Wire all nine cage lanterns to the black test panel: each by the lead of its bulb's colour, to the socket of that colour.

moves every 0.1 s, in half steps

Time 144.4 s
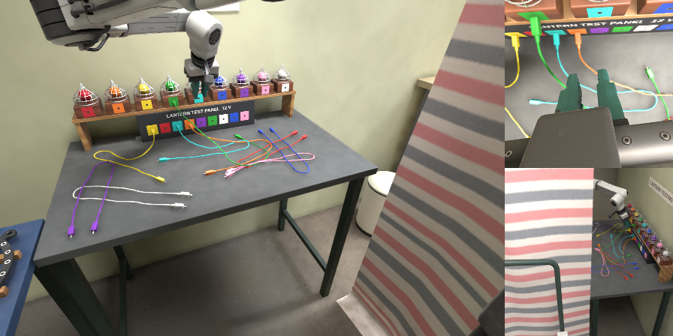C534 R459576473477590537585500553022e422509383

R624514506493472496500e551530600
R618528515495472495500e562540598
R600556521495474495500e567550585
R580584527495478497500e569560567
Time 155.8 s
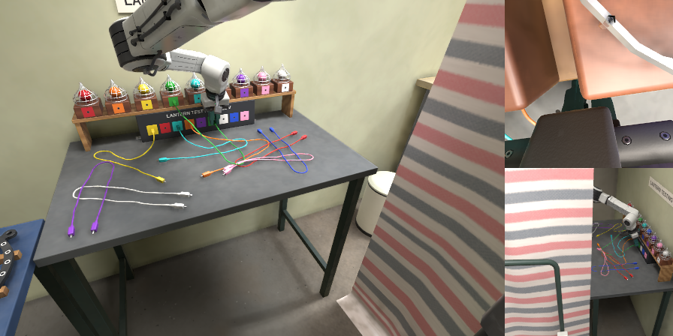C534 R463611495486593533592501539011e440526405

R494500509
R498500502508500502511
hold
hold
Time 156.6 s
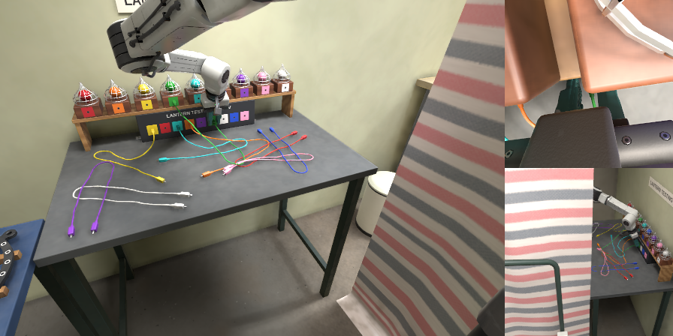C534 R463611496485592536592500539022e439526404

hold
hold
R504484493
R509468486
R525458473
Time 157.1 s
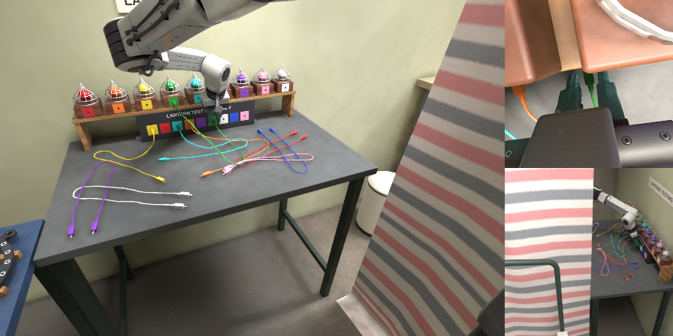C534 R463607494485592536592500539022e438525403

R545458463e483478492
R575470466e500486510
R601486478498500500500e522500530
R618498496e546512551
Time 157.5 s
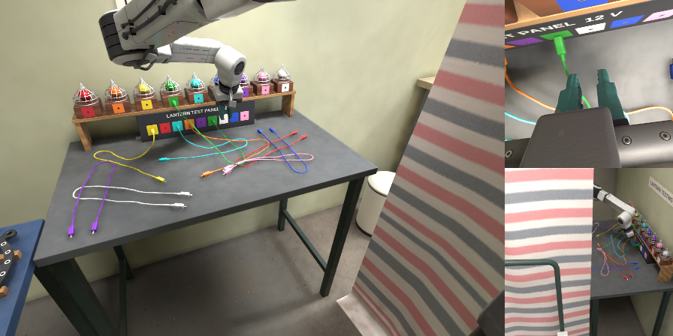C534 R479601488485592536592500539022e438522405

R616504512498500500500e558516560
R606514520e564520560
R591524523498500500500e566520554
R570532524
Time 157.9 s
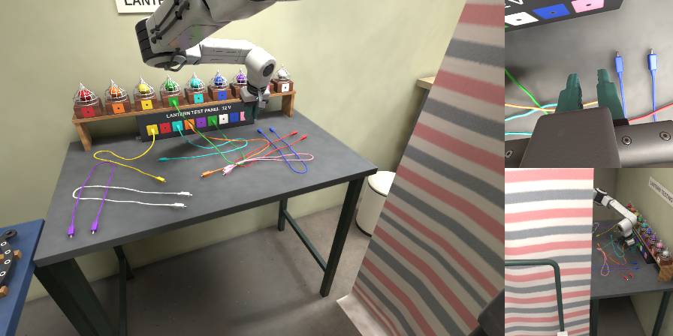C534 R501604491485593535592500539022e451526417

R550534522
R531532517
R517524514
R509514506
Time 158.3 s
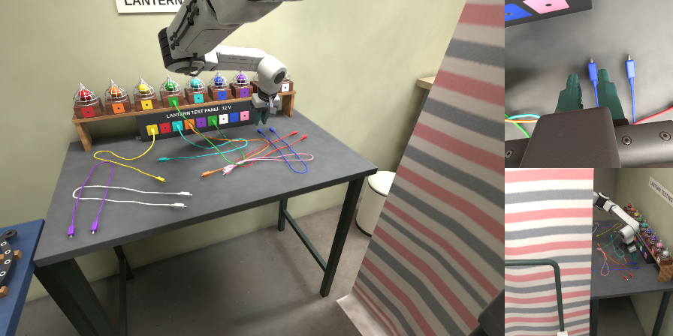C534 R509611495485593534592500539022e460530421

hold
hold
hold
R498510502498500500500
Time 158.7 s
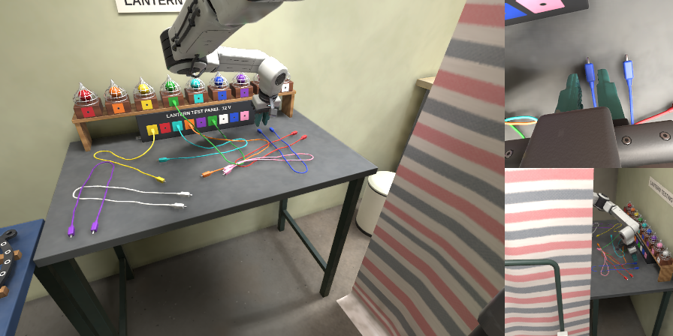C534 R509612495485593534592500539022e460531422

R498522502495502497500
R500532500493504496500
R500534498495504497500e512510503
R500528498496502499500
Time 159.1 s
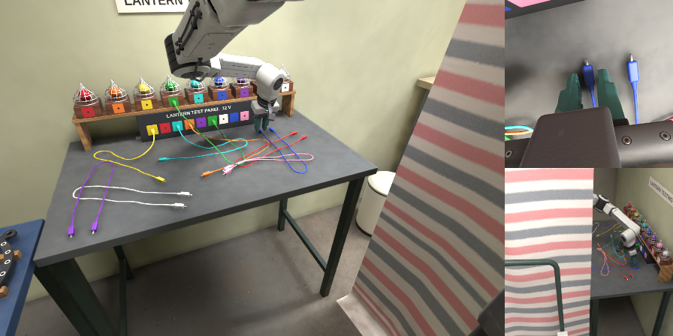C534 R509619495488594530593500537022e462533421

R500518500
R500508500
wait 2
R500500500500500500478
hold
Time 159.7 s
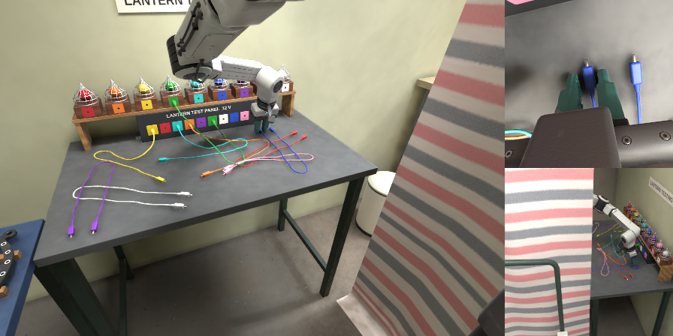C534 R509620496488595530593500537022e463534422

hold
hold
hold
hold
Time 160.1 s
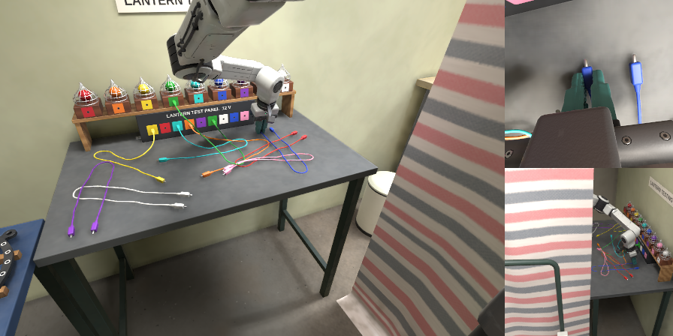C534 R509620496488595530593500537011e463534422

hold
hold
R503482497
R507464495500502500500
R514446493500514500500
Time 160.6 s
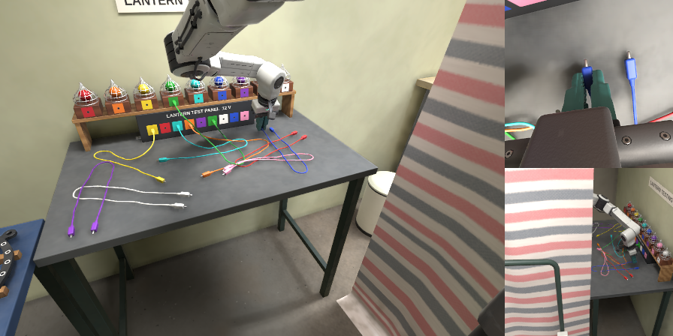C534 R510615495488595530594500535011e462533422

R521436490500528500500
R536430488502542500500e472458504
R551434485502552500500e479456510
R565448486502558500500e493466513
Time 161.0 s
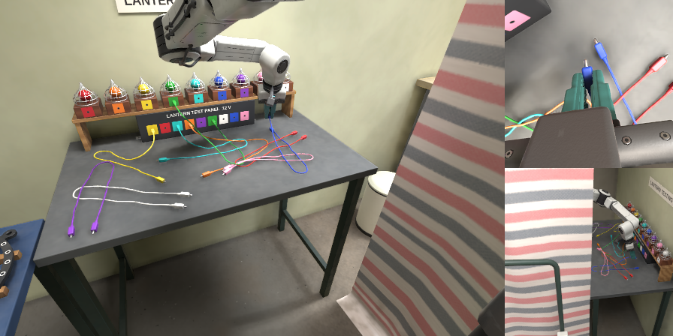C534 R519601492499594534600500503011e457525423

R571466485500562500500e503478513
R576482482500562498500e511484515
R574492480502562498500
R574500474502562498500
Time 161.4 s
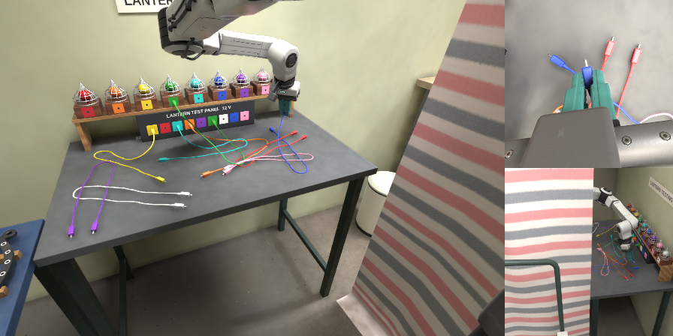C534 R535598488514594532591500458011e459521426

R569504469500562498500
R566510462500562498500
R565516457502562498500e519508508
R562524455502560498500e523510509
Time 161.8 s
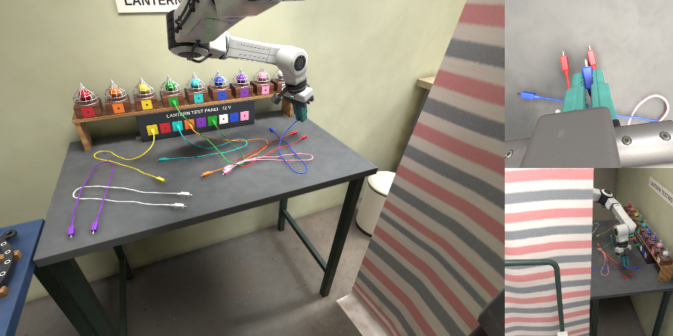C534 R549601480528593523562500422011e462523427

R558532454500558498500e527518508
R548546462500554498500
R535558471500548498500
R522560485500534498500
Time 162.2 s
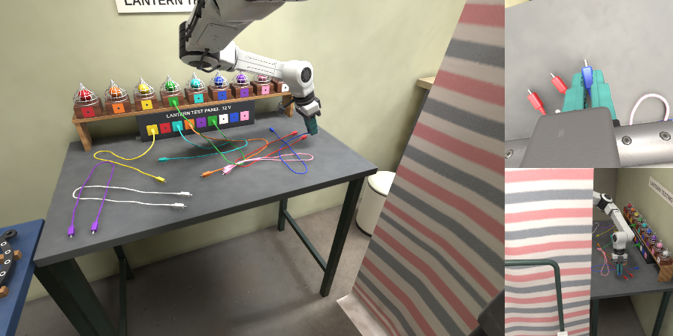C534 R558611473536593511529500404011e468528428

R510556494500522500500
R502546498502512500500
R500532498502504500511
R500516498e506502501
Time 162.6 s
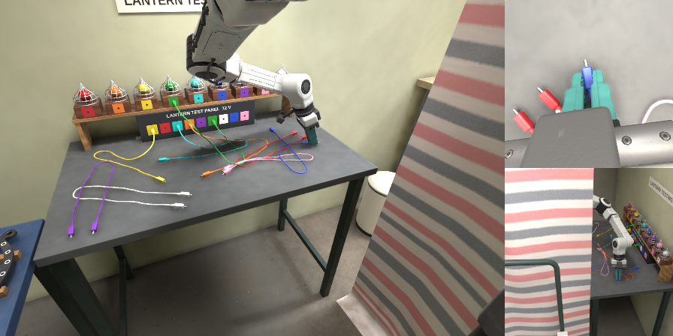C534 R559620472536593508522500402011e472535427

hold
hold
hold
hold
hold
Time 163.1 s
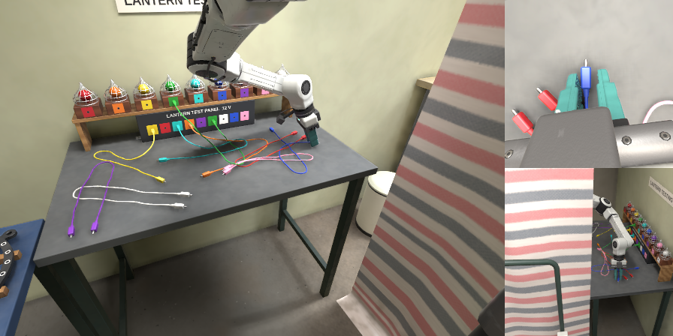C534 R559620472536593509522500402022e473534427

hold
R497480503500494500500
R494460509500488500500
R487440522500476500500
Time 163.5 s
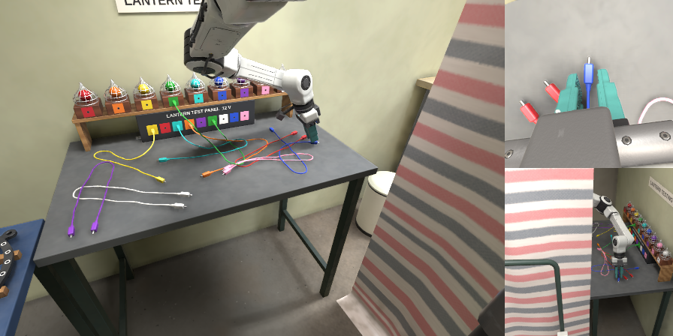C534 R558615473536593511528500404022e471532427

R477432536500466500500
R462448557500458500500e482466508
R452474573500456500500e490478506
R451502573498462500500e500496502
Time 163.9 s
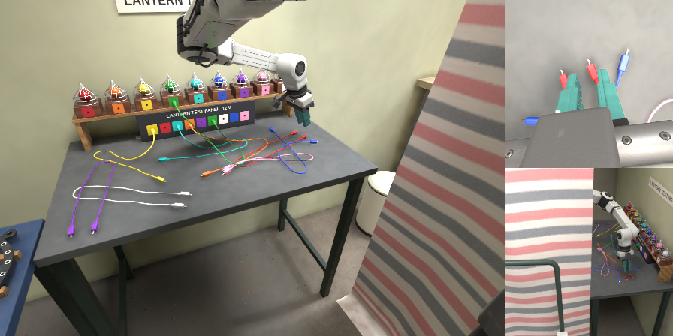C534 R550606486531593521556500417022e467525429

R458518558500472500500e506508499
R473528539500482500500e511514498
R484526523500490500500
R494516509
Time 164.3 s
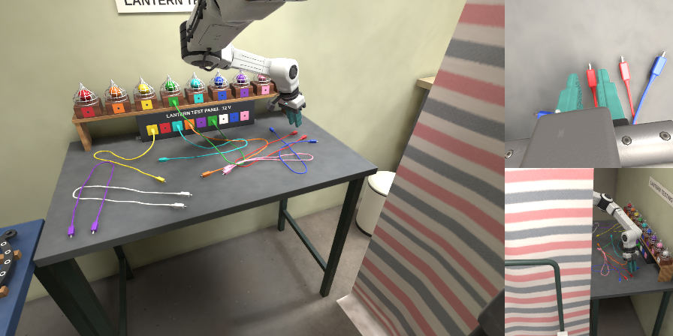C534 R544611494528593524565500424022e469528429

hold
R500500500
hold
hold
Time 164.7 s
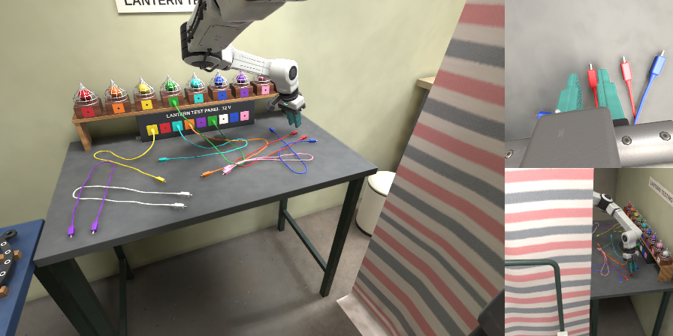C534 R544612494528593524565500424022e469528429

hold
R497510497500500502500
R495522495497502503500
R495534493495504505500
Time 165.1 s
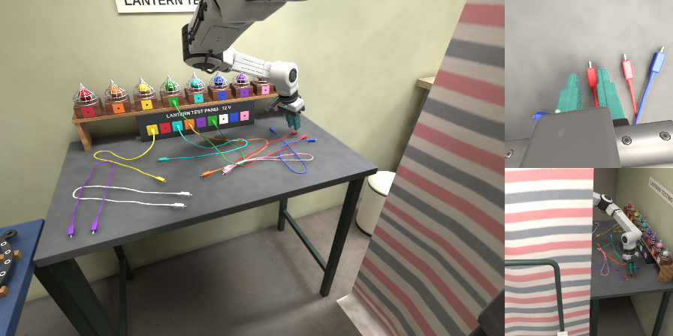C534 R544615493527594523565500424022e470529429

R495536493497504505500
R495530495497502503500
R498520498
hold
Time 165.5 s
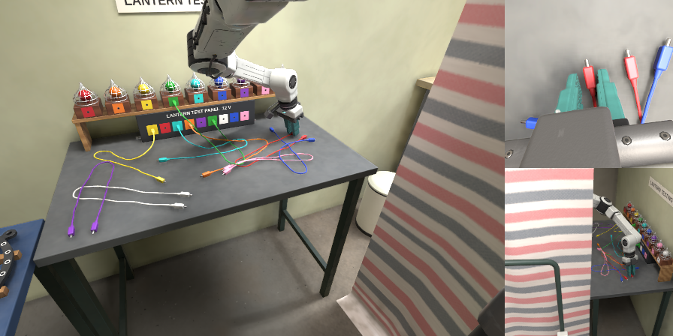C534 R543621493525595520564500423022e473532428

R500502500
hold
R498500500500500500478
hold
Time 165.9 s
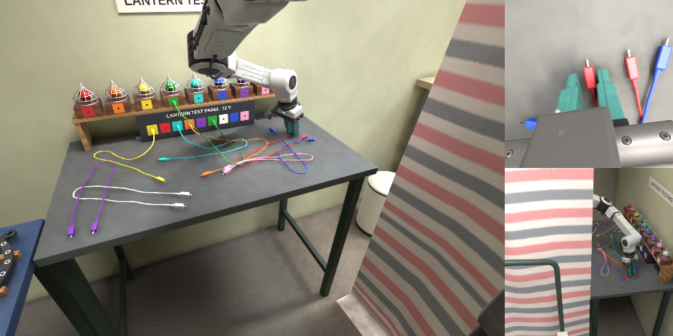C534 R543621493525595520564500423022e473533428

R500498498
hold
hold
R500500500
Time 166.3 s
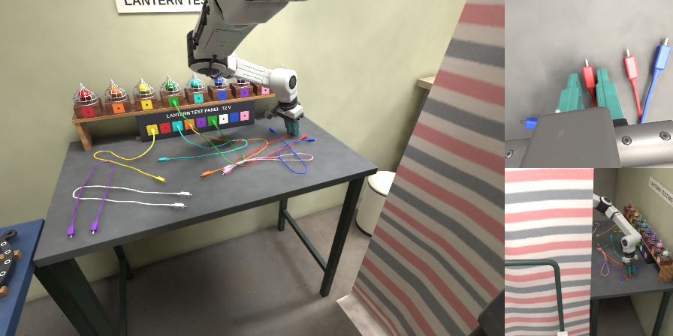C534 R543621493525595520564500423016e473533428

hold
hold
hold
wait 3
R500482500
